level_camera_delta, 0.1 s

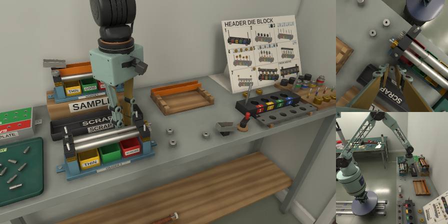R -125 434 580, 0 100 0, -58 0 -82, 23. Base. Camera 472, 2 56 83, 100 -3 0

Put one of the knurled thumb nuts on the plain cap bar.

R502454497500495500492 B500500500
